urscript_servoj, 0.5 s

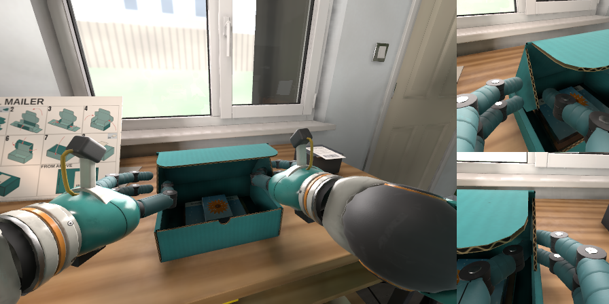R joints 34 37 -51 119 -25 -60 155, 526 -83 908, 95 21 -25, 24 -97 7, 0, tips 0 -7 145, 12 8 146, -12 7 146. L joints 27 46 -54 133 -30 -68 159, 456 121 916, 95 -18 -25, -20 -98 -7, 20, tips 0 19 145, 12 -19 147, -12 -17 147. Torso joints 477. Base. Head 0 20. Camera 201 -1 1071, 94 0 -35, 0 -100 0
servoj([0.5952, 0.6482, -0.8868, 2.0717, -0.4277, -1.0489, 2.7013]) # right
rq_move(255) # right
set_thumb([0.000, -0.007, 0.145]) # right
set_index([0.012, 0.008, 0.146]) # right
set_middle([-0.012, 0.007, 0.146]) # right
servoj([0.4727, 0.7966, -0.9403, 2.3247, -0.5189, -1.1795, 2.7738]) # left
rq_move(215) # left
set_thumb([0.000, 0.019, 0.145]) # left
set_index([0.012, -0.019, 0.147]) # left
set_middle([-0.012, -0.017, 0.147]) # left
set_torso([0.477])
set_base([0.000, 0.000, 0.0000])
set_head([-0.0030, 0.3567])

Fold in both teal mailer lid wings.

servoj([0.5950, 0.6453, -0.8892, 2.0640, -0.4288, -1.0479, 2.7013]) # right
set_thumb([0.000, 0.016, 0.132]) # right
set_index([0.012, -0.014, 0.135]) # right
set_middle([-0.012, -0.013, 0.137]) # right
servoj([0.3921, 0.9837, -0.8420, 2.3363, -0.4341, -0.8615, 2.8090]) # left
rq_move(238) # left
set_thumb([0.000, 0.017, 0.145]) # left
set_index([0.012, -0.018, 0.147]) # left
set_middle([-0.012, -0.018, 0.147]) # left
